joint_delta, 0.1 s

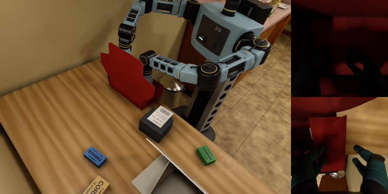R joints 93 39 -101 89 -92 82 -60, 527 -192 877, 5 -6 -100, 34 -94 8, 67, tips 18 -42 131, 19 42 131, -19 42 131, -19 -43 131. L joints 77 6 -96 76 -103 80 2, 467 -33 798, 3 1 -100, 34 -94 0, 37, tips 19 26 131, 19 -27 131, -19 -27 131, -19 27 131. Torso joints 651. Base. Camera 912 633 1541, -41 -58 -70, -87 48 11

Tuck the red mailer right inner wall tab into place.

R499500500494501499494501t500500500i500500500m500501500r500502500 L494498491497488490505500t500499500i500500500m500500501r500500501 T499 B500500500
